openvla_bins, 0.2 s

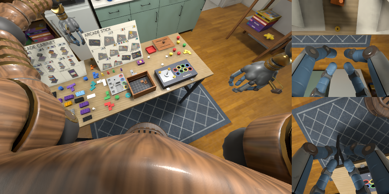R 560 -66 599, 1 40 91, -77 -58 26, 30, tips 0 -25 178, 25 0 179, 0 25 179, -24 0 178. L -561 -470 830, 1 41 91, -38 85 -38, 31, tips 0 25 179, 25 0 179, 0 -25 179, -25 0 179. Base. Camera 1522, -1 -41 -91

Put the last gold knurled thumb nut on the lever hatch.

128 128 128 128 128 128 40 128 128 128 128 128 128 128 128 128 128 128 128 130 140 151 128 128 128 40 128 128 128 128 128 128 128 128 128 128 128 128 128 128 128
